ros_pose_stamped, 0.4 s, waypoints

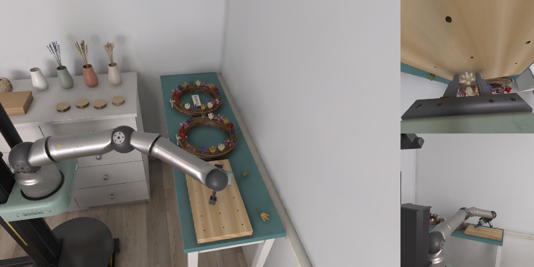R 760 -90 47, 22 67 -71, -95 31 0, 39. Base. Camera 541 -793 928, 14 73 -67, 98 -17 2
pose: {position: {x: 0.7602, y: -0.0902, z: 0.0471}, orientation: {x: -0.545, y: 0.746, z: 0.225, w: 0.311}}
gripper: {position: 0.0385}
base: {forward: 0.0000, left: 0.0000, turn_left: 0.000}

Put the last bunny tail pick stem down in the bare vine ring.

pose: {position: {x: 0.7600, y: -0.0897, z: 0.0480}, orientation: {x: -0.541, y: 0.748, z: 0.224, w: 0.312}}
gripper: {position: 0.0326}
